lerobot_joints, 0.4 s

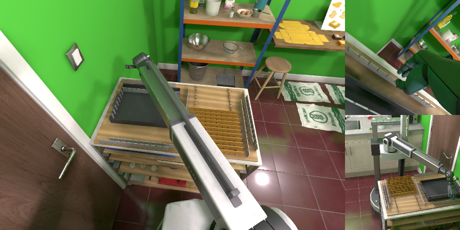R joints -36 87 324 -22 -57 39, 812 492 957, 0 0 -100, 100 7 0, 12, tips 15 34 122, 23 61 123, 6 61 123, -9 31 78, -18 32 70. Torso joints 698. Base. Head 10 53. Camera 27 186 1669, 59 11 -80, 18 -98 0
{"j1.pos": -35.6, "j2.pos": 87.1, "j3.pos": 323.8, "j4.pos": -22.2, "j5.pos": -56.6, "j6.pos": 39.1, "grip.pos": 12, "thumb_x.pos": 15.1, "thumb_y.pos": 34.4, "thumb_z.pos": 121.7, "index_x.pos": 23.4, "index_y.pos": 60.9, "index_z.pos": 122.6, "middle_x.pos": 6.3, "middle_y.pos": 61.2, "middle_z.pos": 122.9, "ring_x.pos": -8.5, "ring_y.pos": 31.3, "ring_z.pos": 78.4, "little_x.pos": -17.9, "little_y.pos": 32.2, "little_z.pos": 69.9, "t1.pos": 698.0, "forward.pos": 0.0, "left.pos": 0.0, "turn_left.pos": 0.0, "pan.pos": 10.4, "tilt.pos": 53.5}

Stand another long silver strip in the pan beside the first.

{"j1.pos": -35.6, "j2.pos": 85.4, "j3.pos": 323.9, "j4.pos": -22.9, "j5.pos": -55.3, "j6.pos": 40.4, "grip.pos": 13, "thumb_x.pos": 15.2, "thumb_y.pos": 34.2, "thumb_z.pos": 121.7, "index_x.pos": 23.4, "index_y.pos": 61.1, "index_z.pos": 122.0, "middle_x.pos": 6.3, "middle_y.pos": 61.0, "middle_z.pos": 122.9, "ring_x.pos": -8.8, "ring_y.pos": 31.4, "ring_z.pos": 77.4, "little_x.pos": -17.8, "little_y.pos": 32.4, "little_z.pos": 70.5, "t1.pos": 698.0, "forward.pos": 0.0, "left.pos": 0.0, "turn_left.pos": 0.0, "pan.pos": 10.4, "tilt.pos": 53.5}
